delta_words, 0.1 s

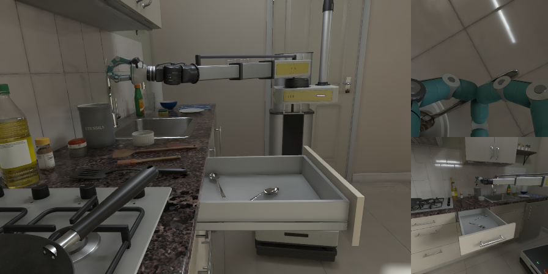R -374 -15 1011, -99 -10 -13, -6 -53 85, 1, tips 0 -11 133, 4 2 131, -9 5 133. Camera 1198, -1 25 97, 100 4 0

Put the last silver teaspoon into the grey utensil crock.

R left 48 down 1 away 21 tipaway 7 ccw 2 tipleft 1 close 1t500504498i497499499m506495495
